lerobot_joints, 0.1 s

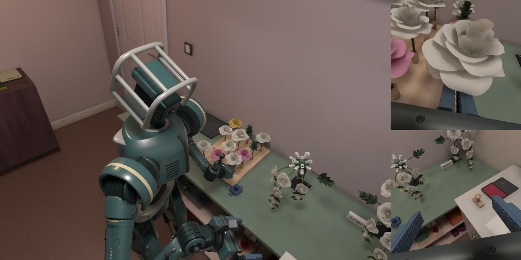R joints 24 48 -4 136 69 -75 6, 439 -176 412, 63 59 -51, 68 -73 0, 110. L joints -28 31 -23 120 -50 -99 104, 249 399 101, 30 86 -41, 94 -33 0, 4. Torso joints 484. Base. Camera 451 -627 1147, -31 73 -61, 92 40 2
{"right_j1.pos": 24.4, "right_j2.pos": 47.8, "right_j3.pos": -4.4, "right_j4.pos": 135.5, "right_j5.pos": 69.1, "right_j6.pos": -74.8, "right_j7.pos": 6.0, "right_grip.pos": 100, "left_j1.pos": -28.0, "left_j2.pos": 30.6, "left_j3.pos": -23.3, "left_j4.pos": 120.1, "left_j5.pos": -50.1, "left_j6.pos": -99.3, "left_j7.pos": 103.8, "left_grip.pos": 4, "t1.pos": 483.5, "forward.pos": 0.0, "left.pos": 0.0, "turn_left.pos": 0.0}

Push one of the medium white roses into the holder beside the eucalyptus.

{"right_j1.pos": 24.3, "right_j2.pos": 47.9, "right_j3.pos": -4.4, "right_j4.pos": 135.5, "right_j5.pos": 69.1, "right_j6.pos": -74.8, "right_j7.pos": 6.0, "right_grip.pos": 100, "left_j1.pos": -29.4, "left_j2.pos": 29.0, "left_j3.pos": -19.6, "left_j4.pos": 126.2, "left_j5.pos": -51.9, "left_j6.pos": -99.0, "left_j7.pos": 96.0, "left_grip.pos": 0, "t1.pos": 483.6, "forward.pos": -0.1, "left.pos": 0.0, "turn_left.pos": 0.0}
